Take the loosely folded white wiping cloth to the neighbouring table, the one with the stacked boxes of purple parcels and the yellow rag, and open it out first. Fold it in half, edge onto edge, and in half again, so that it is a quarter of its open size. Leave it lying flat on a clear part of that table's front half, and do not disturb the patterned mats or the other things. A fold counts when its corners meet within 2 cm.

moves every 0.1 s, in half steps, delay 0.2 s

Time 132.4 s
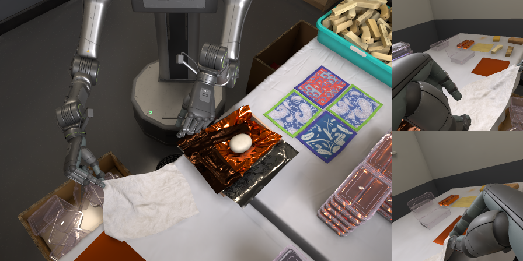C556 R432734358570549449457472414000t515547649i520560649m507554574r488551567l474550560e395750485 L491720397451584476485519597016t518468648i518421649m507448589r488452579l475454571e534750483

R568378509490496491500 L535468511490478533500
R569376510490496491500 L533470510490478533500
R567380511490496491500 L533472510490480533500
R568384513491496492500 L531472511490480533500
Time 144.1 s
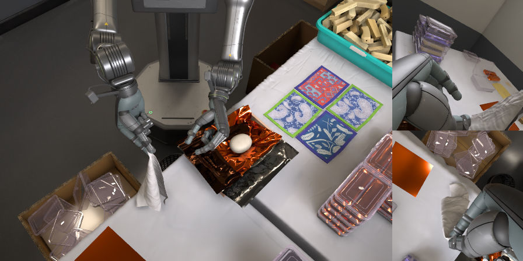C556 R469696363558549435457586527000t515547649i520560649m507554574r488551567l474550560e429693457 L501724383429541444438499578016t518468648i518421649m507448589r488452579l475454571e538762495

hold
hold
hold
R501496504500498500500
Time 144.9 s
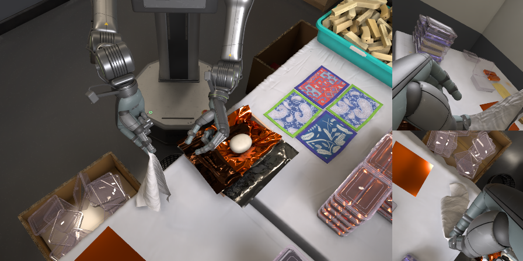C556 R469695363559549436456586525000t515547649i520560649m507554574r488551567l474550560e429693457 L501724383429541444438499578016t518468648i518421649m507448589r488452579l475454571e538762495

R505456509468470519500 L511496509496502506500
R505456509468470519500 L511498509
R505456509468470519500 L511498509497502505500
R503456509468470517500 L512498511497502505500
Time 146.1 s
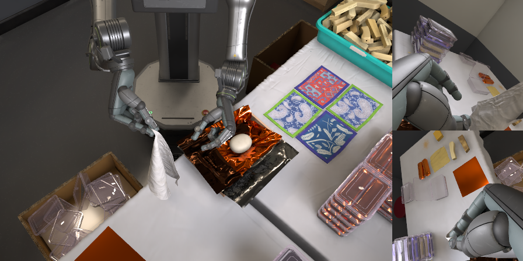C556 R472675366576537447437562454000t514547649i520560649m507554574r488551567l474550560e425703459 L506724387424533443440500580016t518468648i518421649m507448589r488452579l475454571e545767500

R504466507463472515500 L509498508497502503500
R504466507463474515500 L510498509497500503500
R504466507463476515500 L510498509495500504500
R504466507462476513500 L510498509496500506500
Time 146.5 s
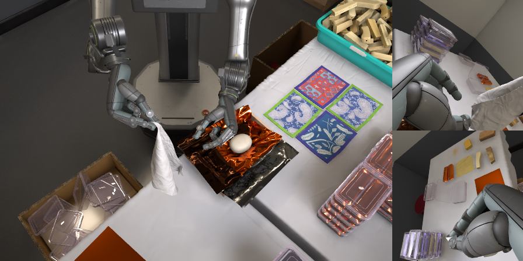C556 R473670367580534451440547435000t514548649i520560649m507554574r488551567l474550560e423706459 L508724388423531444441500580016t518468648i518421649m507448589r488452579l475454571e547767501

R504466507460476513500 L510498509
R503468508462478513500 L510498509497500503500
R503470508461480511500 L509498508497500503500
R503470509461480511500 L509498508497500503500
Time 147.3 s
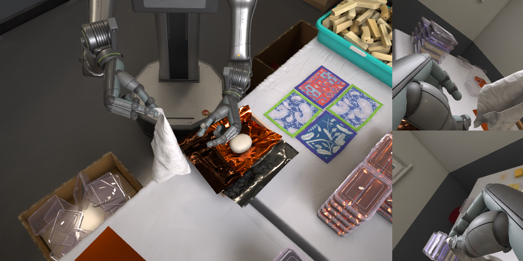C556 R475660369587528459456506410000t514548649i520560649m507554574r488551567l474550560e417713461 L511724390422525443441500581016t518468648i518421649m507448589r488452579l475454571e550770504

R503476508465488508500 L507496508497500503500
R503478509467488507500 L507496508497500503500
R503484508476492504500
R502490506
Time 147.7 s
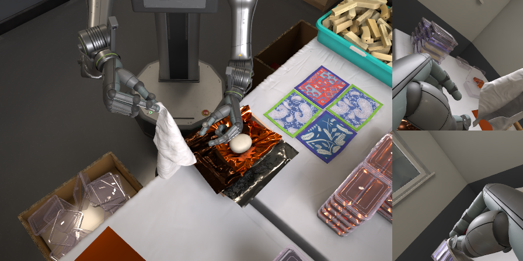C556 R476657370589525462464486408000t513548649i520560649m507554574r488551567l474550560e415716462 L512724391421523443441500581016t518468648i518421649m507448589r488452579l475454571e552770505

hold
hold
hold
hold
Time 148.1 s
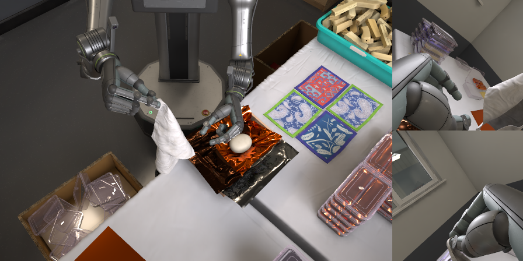C556 R476655370590523462468476409000t513548649i520560649m507554574r488551567l474550560e414718463 L513723391421522442441500581016t518468648i518421649m507448589r488452579l475454571e552771506

hold
hold
hold
hold
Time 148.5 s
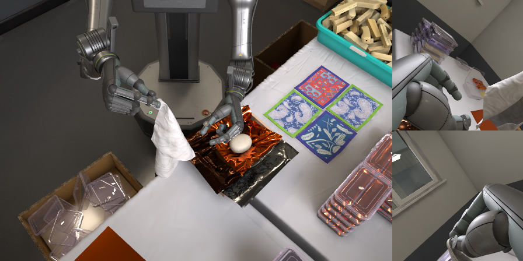C556 R476655370590523462468476409000t513548649i520560649m507554574r488551567l474550560e414718463 L513723391421522442441500581016t518468648i518421649m507448589r488452579l475454571e552771506

hold
hold
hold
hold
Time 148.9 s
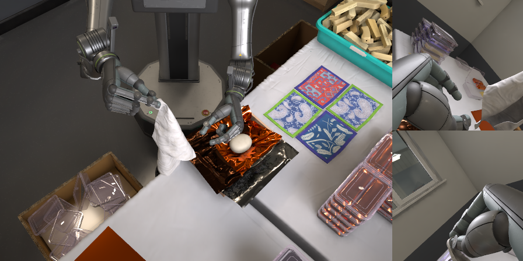C556 R476655370590523462468476409000t513548649i520560649m507554574r488551567l474550560e414718463 L513723391421522442441500581016t518468648i518421649m507448589r488452579l475454571e552771506

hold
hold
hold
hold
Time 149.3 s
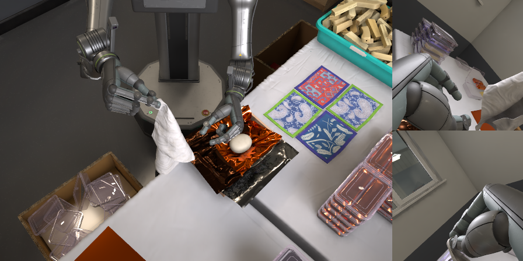C556 R476655370590523462468476409000t513548649i520560649m507554574r488551567l474550560e414718463 L513723391421522442441500581016t518468648i518421649m507448589r488452579l475454571e552771506

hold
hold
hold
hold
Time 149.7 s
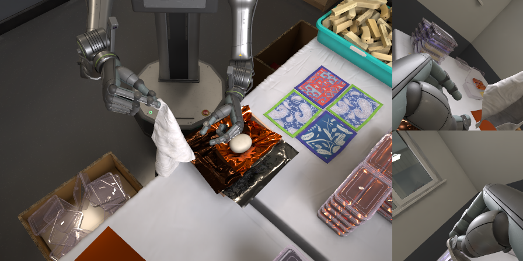C556 R476655370590523462468476409000t513548649i520560649m507554574r488551567l474550560e414718463 L513723391421522442441500581016t518468648i518421649m507448589r488452579l475454571e552771506

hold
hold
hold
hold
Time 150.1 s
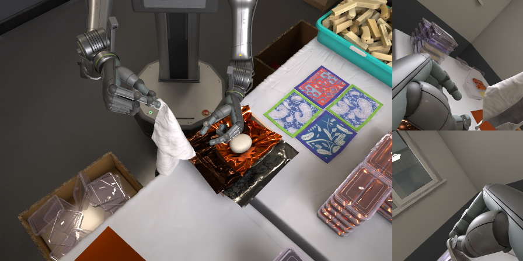C556 R476655370590523462468476409000t513548649i520560649m507554574r488551567l474550560e414718463 L513723391421522442441500581016t518468648i518421649m507448589r488452579l475454571e552771506

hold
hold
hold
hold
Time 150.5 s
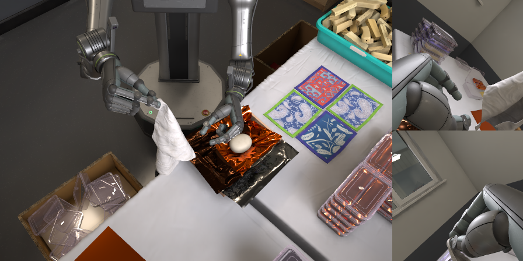C556 R476655370590523462468476409000t513548649i520560649m507554574r488551567l474550560e414718463 L513723391421522442441500581016t518468648i518421649m507448589r488452579l475454571e552771506

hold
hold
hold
L477492499t500499500
L454486496498502501500
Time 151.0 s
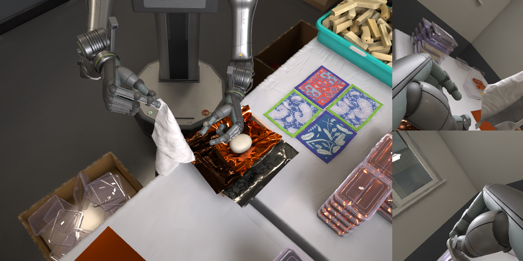C556 R476655370590523462468476409000t513548649i520560649m507554574r488551567l474550560e414718463 L513723391421522442441500581016t518468648i518421649m507448589r488452579l475454571e552771506

L434480493
L430478492500502500500
L431478490
L435484488502502499500
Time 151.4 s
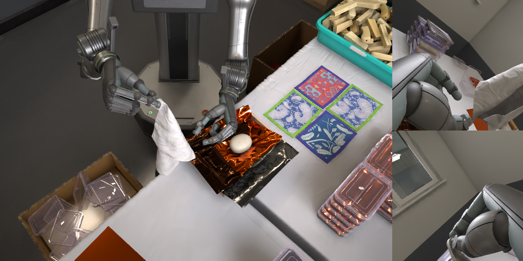C556 R476655370590523462468476409000t513548649i520560649m507554574r488551567l474550560e414718463 L504721390421521443442501581015t518467648i518421649m507448589r488452579l475454571e544770504

L440486484502502499500
L444492483503500497500
L451498479504498494500
L455502479504498494500
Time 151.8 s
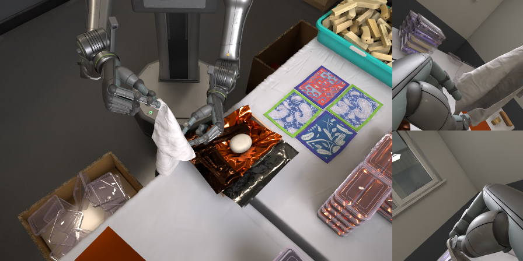C556 R476655370590523462468476409000t513548649i520560649m507554574r488551567l474550560e414718463 L495719388420522444443500582015t518467648i518421649m507448589r488452579l475454571e536768502

L471502484
L485500492501500497500
hold
hold
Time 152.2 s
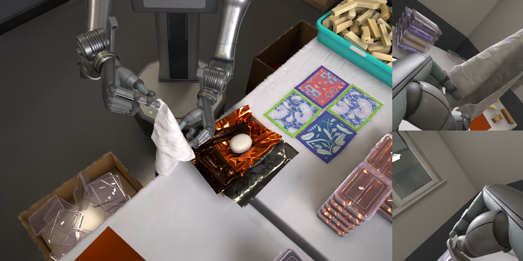C556 R476655370590523462468476409000t513548649i520560649m507554574r488551567l474550560e414718463 L489720384421526444442500581015t518467648i518421649m507448589r488452579l475454571e529764499

hold
hold
hold
hold
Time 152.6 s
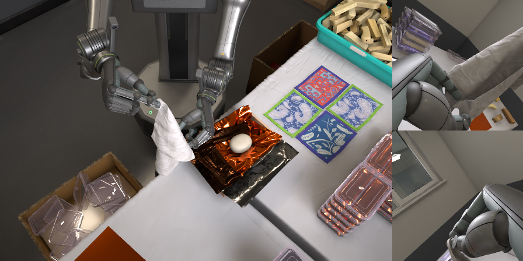C556 R476655370590523462468476409000t513548649i520560649m507554574r488551567l474550560e414718463 L489720384421526444442500581015t518467648i518421649m507448589r488452579l475454571e529764499

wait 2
Lt500496500i500504500
Lt500494500i500505500
Li500505500
Lt500495500i500506500
Lt500495500i501506500
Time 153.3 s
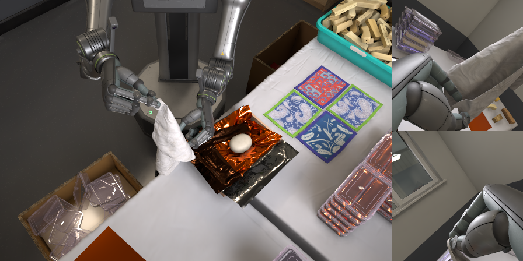C556 R476655370590523462468476409000t513548649i520560649m507554574r488551567l474550560e414718463 L489720384421526444442500581008t518462648i518426649m507448589r488452579l475454571e529764499

Lt500495500i501506500
Lt500495500i501506500
Lt499495500i500506500
Lt499495500i500506500
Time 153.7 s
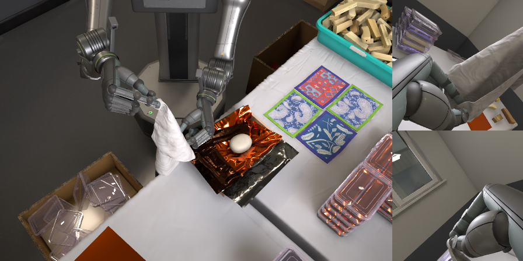C556 R476655370590523462468476409000t513548649i520560649m507554574r488551567l474550560e414718463 L489720384421526444442500581000t518458648i519432650m507448589r488452579l475454571e529764499

Lt500495500
Lt501496499i501505499
Lt501490497i502511497m500500497r500499498l500499498
Lt502485495i503516495m500500496r500500496l500500497
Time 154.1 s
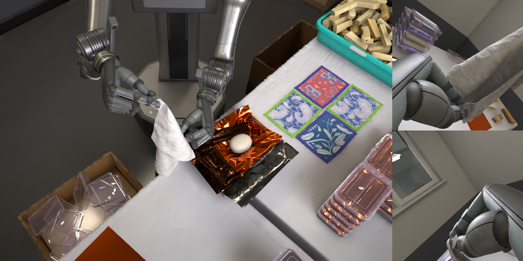C556 R476655370590523462468476409000t513548649i520560649m507554574r488551567l474550560e414718463 L489720384421526444442500581000t518453649i519437650m507448589r488452579l475454571e529764499

Lt501484494i502516494l501500497
Li502516494m500500496r500500496l501499497
Lt501481494i503516494m500500496r500500497l501499497
Lt500480494m500500496r500500497l500500497
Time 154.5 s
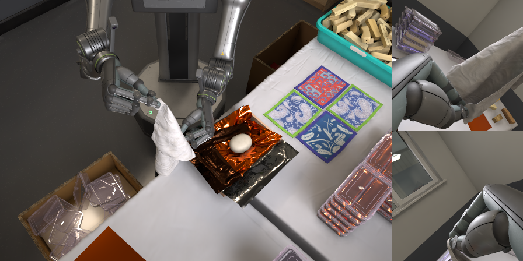C556 R476655370590523462468476409000t513548649i520560649m507554574r488551567l474550560e414718463 L489720384421526444442500581000t519455649i520440649m507448585r488452575l475454568e529764499

Lm500500496r500500497l500500497
Lm500500496r500499497
Lt499479493r500499497l500499497
Lm500500497r499499497
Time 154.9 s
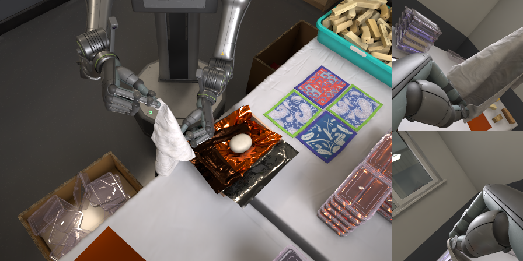C556 R476655370590523462468476409000t513548649i520560649m507554574r488551567l474550560e414718463 L489720384421526444442500581000t520455650i521441649m507448579r489452571l475453564e529764499

Lm500499497l500499498
Lr499499498
Lm500499499r500498499l500499499
Lr500498499l500499499
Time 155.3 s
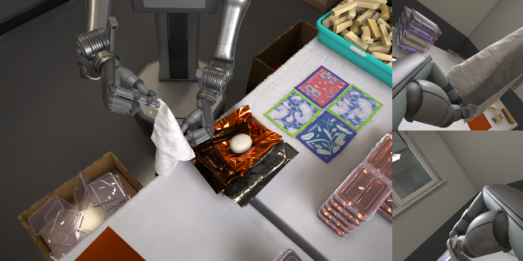C556 R476655370590523462468476409000t513548649i520560649m507554574r488551567l474550560e414718463 L489720384421526444442500581000t520455650i521440649m507447575r488451568l474452562e529764499

R477498501498502501500 L504488492502498493500r500498499
R439502500497506503500 L513472477504496482500
R404510497497512505500 L519458464508496474500
R387520496500514506500 L523454456511494469500
R386534494504516507500 L523456456514494468500
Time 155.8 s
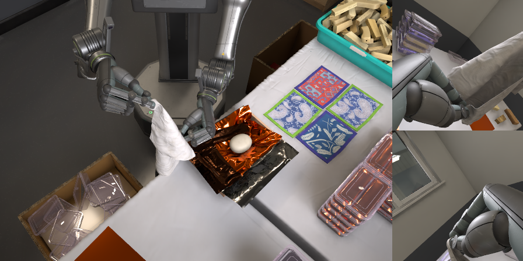C556 R471655370589523460466475409000t513548649i520560649m507554574r488551567l474550560e412718463 L490718382423531444441502581000t520455650i521441649m507447575r488449567l474450560e529763497

R392550492509516508500 L524460458515492470500i501515494
R399568490513516506500 L523464461516492471500
R405584488515516508500 L523470463516492473500
R415594486517514507500 L520474466517494475500
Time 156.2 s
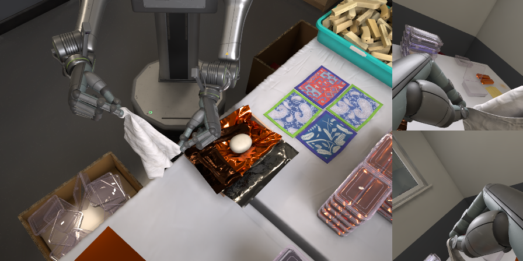C556 R451663368583528453458476412000t513548649i520560649m507554574r488551567l474550560e396722466 L494712374433549444439506579000t518455650i520441649m507447575r488449567l474450560e533749482

R425600485519514506500t506518494 L519478468518496477500
R442604486520512504500 L516484471517498482500
R458606487522510503500 L514488474518498483500
R468608487522510503500 L513490477518498483500
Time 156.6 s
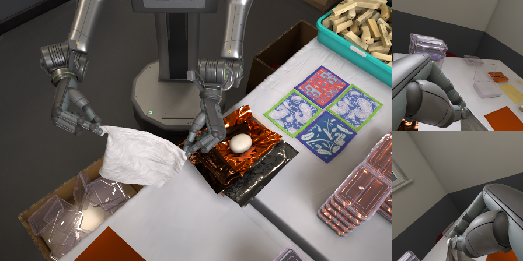C556 R439677365579535450453483414000t513548649i520560649m507554574r488551567l474550560e390726470 L497710369441561448438507578000t519456650i520442649m507447575r488449567l474450560e534741476

R477608489522508503500 L512492479516500486500
R482608489522508501500 L513492481516500486500
R482608489522508501500 L513494481515500489500
R487588492520508502500 L512494485511500490500
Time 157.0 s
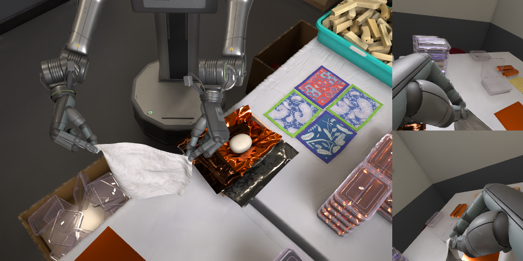C556 R433695363576542451449492414000t514548649i520560649m507554574r488551567l474550560e389732474 L499709365447571454438504578000t518456650i520442648m507447575r488449567l474450560e535732470

R492552496
L504496499503500497500
hold
hold
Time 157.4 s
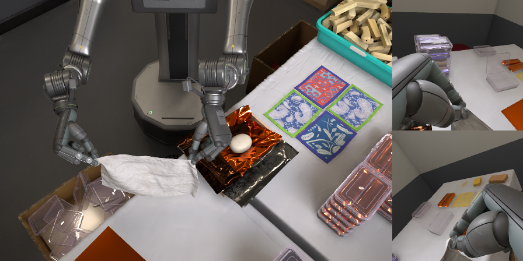C556 R430709361574547452446500416000t514548649i520560649m507554574r488551567l474550560e390737476 L501709362451577459438502579000t518456650i520442648m507447575r488449567l474450560e536726466

L501498502
hold
hold
hold
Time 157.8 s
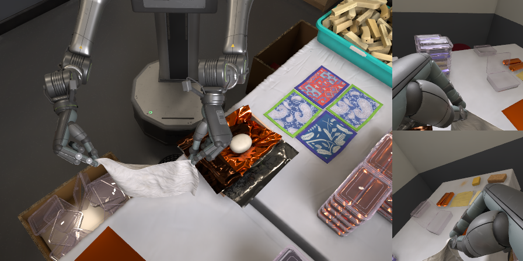C556 R430709361574548452445501416000t514548649i520560649m507554574r488551567l474550560e390737476 L501709362451577459438502579000t516456650i520442648m507447575r488449567l474450560e536725466

hold
hold
hold
hold
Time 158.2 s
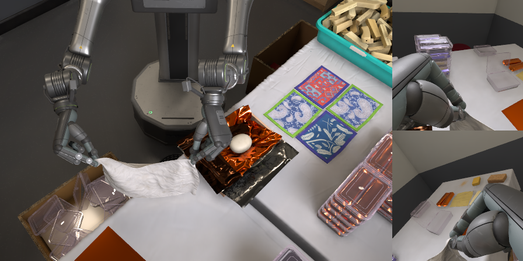C556 R430709361574548452445501416000t514548649i520560649m507554574r488551567l474550560e390737476 L501709362451577459438502579000t512454649i520443648m507447575r488449567l474450560e536725466

hold
hold
hold
hold
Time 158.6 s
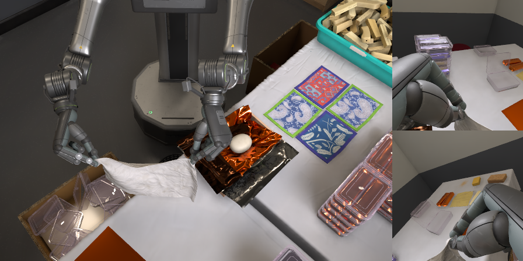C556 R430709361574548452445500416000t514548649i520560649m507554574r488551567l474550560e390737476 L501709362451577459438502579000t512454649i521444648m507447575r488449567l474450560e536725466

hold
hold
hold
hold
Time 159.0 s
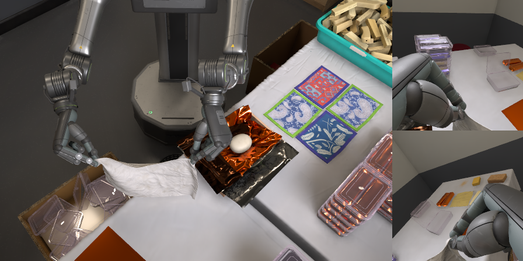C556 R430709361574548452445500416000t514548649i520560649m507554574r488551567l474550560e390737476 L501709362451577459438502579000t512454649i521444648m507447575r488449567l474450560e536725466

hold
R502514506 L504514507501500502500
R501530508 L506532511503502503500
R499544511 L508546510504502505500
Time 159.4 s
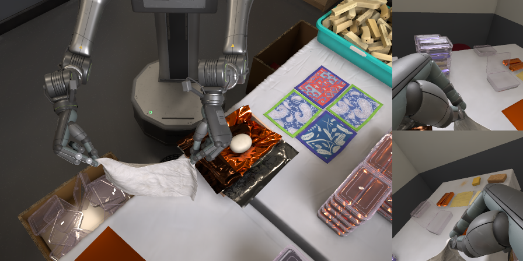C556 R430710361574548452445500416000t514548649i520560649m507554574r488551567l474550560e390737476 L501709362451577459438502579000t512454649i521444648m507447575r488449567l474450560e536725466

R500546506 L508550504503502508500
R500544494501502502500 L507546489501500508500
R501540478500506500500 L508542474497498509500
R502534461500508500500 L507538459494496508500
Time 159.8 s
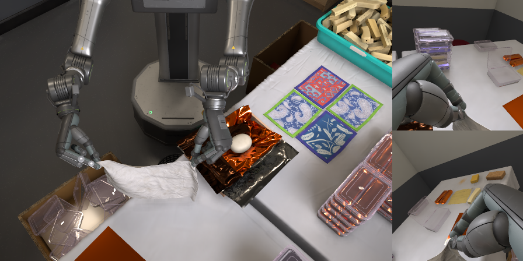C556 R430716362574548452445500416000t514548649i520560649m507554574r488551567l474550560e390741479 L501716363448576461439499579000t512454649i521444648m507447575r488449567l474450560e537729468

R504532450500510500500 L506534449492494509500
R504528442500510500500 L502532444491494510500
R503528440500510500500 L502530442489494512500
R501528441500510500500 L504530442487492513500
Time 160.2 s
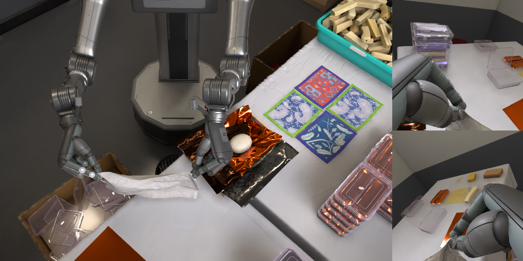C556 R430722355572548449442501418000t514548649i520560649m507554574r488551567l474550560e393741478 L502722356445572458437498578000t512454649i521444648m507447575r488449567l474450560e538731469

R504528442500512500500 L504530444487492513500
R502530442500512500500 L504532444487492513500
R502532444498512501500 L505536446487492513500
R503536446498512501500 L504540448487492513500
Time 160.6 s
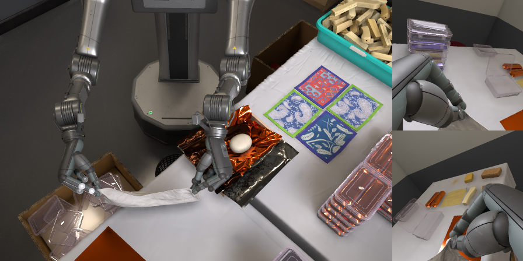C556 R430728345569548446438501422000t514548649i520560649m507554574r488551567l474550560e398737474 L502727346442566452435499576000t512454649i521444648m507447575r488449567l474450560e538729468

R504540450500512500500 L504544450490492514500
R503544453501512502500 L503546453489492512500
R502542455501510504500 L504544456491494511500
R501530470 L503532472492496509500
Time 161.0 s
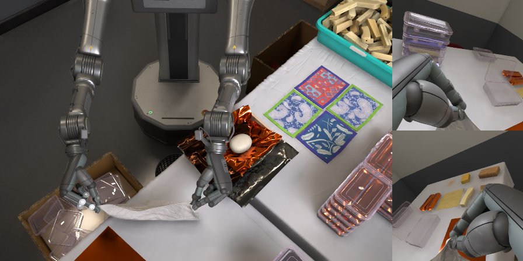C556 R431734336566548442434501425000t514548649i520560649m507554574r488551567l474550560e403732471 L502734337440559446432498573000t512454649i521444648m507447575r488449567l474450560e538727467

R501514485501504502500
hold
L501498502
hold
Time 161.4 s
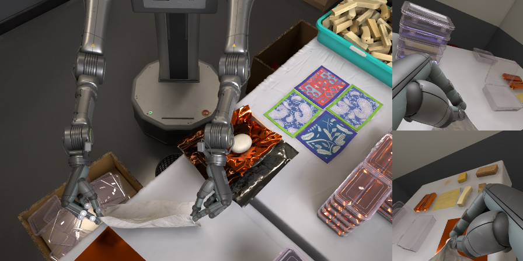C556 R431739330563549440431500427000t514548649i520560649m507554574r488551566l474550560e407727467 L503739331438554443431498572000t512454649i521444648m507447575r488449567l474450560e537724465

L501498502
hold
hold
hold
R499516503496498508500 L499516503498502494500
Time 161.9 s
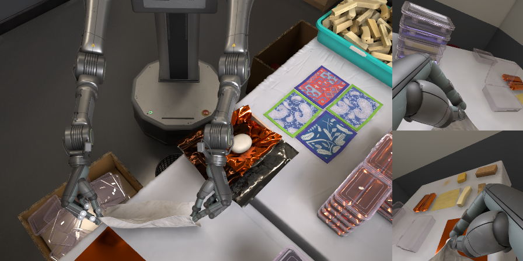C556 R431739330563549440431501428000t514548649i520560649m507554574r488551567l474550560e407727467 L503739331438554442431498572000t512454649i521444648m507447575r488449567l474450560e537723465

R497534503494496513500 L496534501495504491500
R494550508491494518500 L493550504496506487500
R494552515490492520500 L493552511494508483500
R496548525488490521500 L492546522496510480500
R497542535488488521500 L496540531496512480500
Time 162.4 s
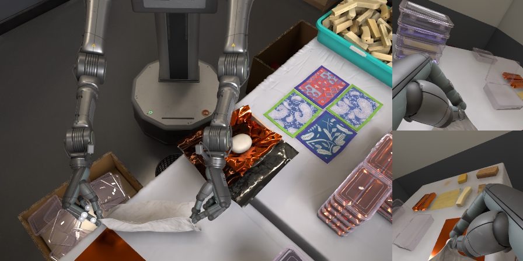C556 R430744330562551440432495427000t514548649i520560649m507554574r488551567l474550560e408728468 L502744331439555443432502573000t512454649i521444648m507447575r488449567l474450560e536724465

R499536540486488522500 L496532537495512479500
R502530544486488522500 L499528540496514476500
R503524541488488521500 L498522539497514472500
R505520539488488521500 L498518537498514469500
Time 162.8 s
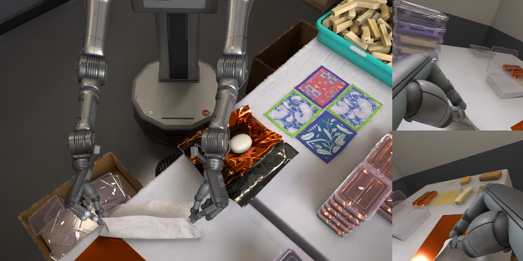C556 R429752334559554440438482423000t514548649i520560649m507554574r488551566l474550560e406736472 L501752334443560445437511577000t512454649i521444648m507447575r488449567l474450560e536730469

R503516535488488521500 L497516535497514467500
R503518533491488522500 L496514533499516465500
R503516533491488522500 L496514531498516463500
R505516532492490522500 L495514529500516462500
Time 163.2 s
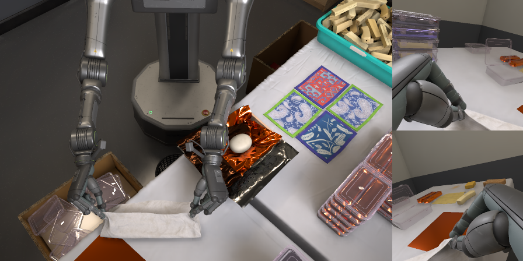C556 R429756340556557440446470421000t513548649i520560649m507554574r488551566l474550560e405744478 L501756340449569448446522581000t512454649i521444648m507447575r488449567l474450560e536737473

R505518532492490520500 L496516531502516461500
R503520533492490520500 L496518533504516461500
R503524535494490519500 L496520533504516461500
R502524537494492519500 L494524534506516460500
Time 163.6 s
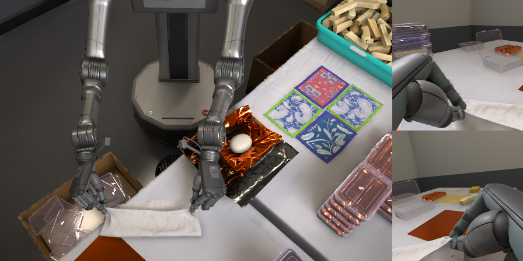C556 R429760346552561440456459420000t513548649i520560649m507554574r488551566l474550560e403751484 L501759346462580452461533586000t512454649i521444648m507447575r488449567l474450560e534742476

R505526539494492519500 L493526536507516459500
R504526537496492518500 L494524534508514461500
R503520527496494514500 L496516527506510473500
R501508516 L499510515
